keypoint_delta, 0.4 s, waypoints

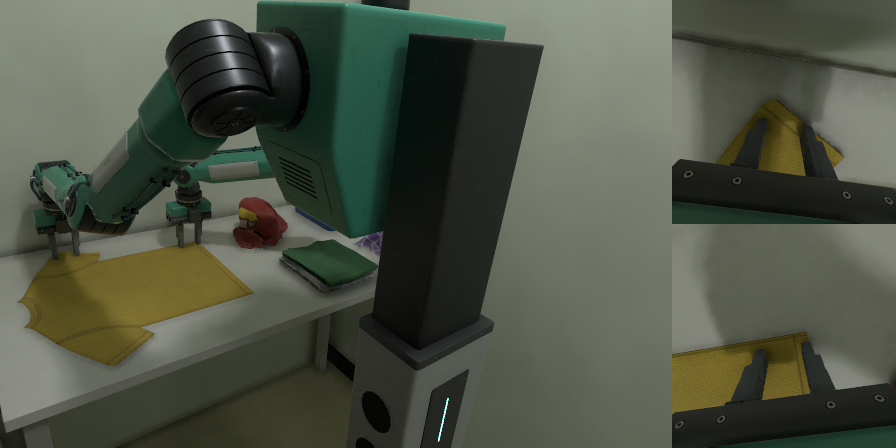R -362 588 1198, -3 100 5, 78 0 62, 38. L -641 588 1078, -4 100 6, 79 0 61, 37. Base. Camera 603, 3 38 92, 100 -9 0

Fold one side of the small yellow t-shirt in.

R500503499503500504495501498 L500504501496500497503500502 B500500500
